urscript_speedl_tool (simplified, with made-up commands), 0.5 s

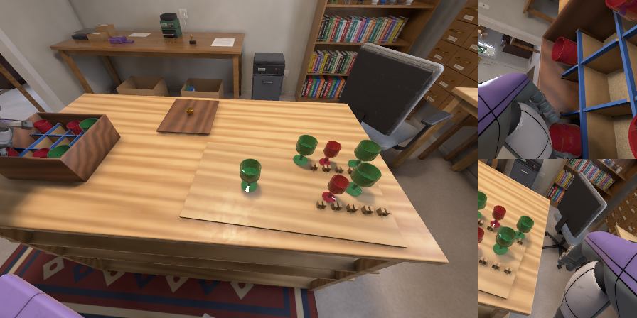R 404 168 39, 0 100 0, 34 0 94, 96, tips 15 -12 123, 21 106 124, 4 106 125, -13 107 122. L -698 370 369, -43 86 -26, 53 0 -85, 27, tips 14 -18 125, 15 -76 126, 6 -44 73, -10 -41 65. Base. Head 20 48. Camera 459, 0 74 67, 100 0 0

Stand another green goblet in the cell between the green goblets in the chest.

right: speedl(in_tool([0.000, 0.000, 0.000, 0.00, 0.00, 0.00]), a=5)
right: rq_move(0)
right: set_thumb([0.000, 0.000, 0.000])
right: set_index([0.000, 0.000, 0.000])
right: set_middle([0.000, 0.000, 0.000])
right: set_ring([0.000, 0.000, 0.000])
left: speedl(in_tool([-0.031, -0.001, -0.062, 0.00, 0.00, 0.00]), a=5)
left: rq_move(183)
left: set_thumb([0.000, 0.000, 0.000])
left: set_index([0.000, 0.000, 0.000])
left: set_middle([0.000, 0.000, 0.000])
left: set_ring([0.000, 0.000, 0.000])
set_base([0.000, 0.000, 0.000])
set_head([0.00, 0.00])
